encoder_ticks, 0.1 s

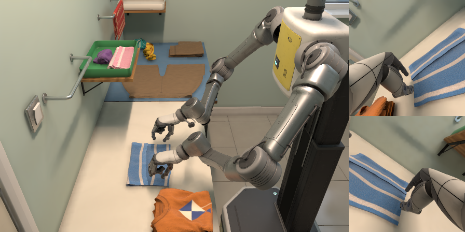R joints 33 26 -72 90 -17 -64 91, 630 -48 57, 30 4 -95, 95 1 30, 20, tips 14 25 134, 17 76 135, 7 47 80, -10 44 72. L joints 39 44 -85 96 -14 -64 103, 634 192 56, 30 9 -95, -95 -4 -30, 19, tips 15 -26 134, 16 -75 136, 7 -47 80, -11 -44 71. Torso joints 852. Base. Camera 572 1106 984, -1 -82 -57, -100 2 -1
2421,2348,1226,3075,1851,1324,3085,20,14,25,134,17,76,135,7,47,80,-10,44,72,2497,2548,1084,3142,1894,1315,3218,19,15,-26,134,16,-75,136,7,-47,80,-11,-44,71,852,0,0,2048

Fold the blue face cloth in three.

2444,2351,1236,3118,1984,1267,3018,22,15,24,134,17,77,135,7,47,80,-10,44,71,2522,2588,1085,3193,2021,1359,3155,21,15,-25,134,16,-77,136,7,-47,80,-11,-43,70,852,0,0,2048
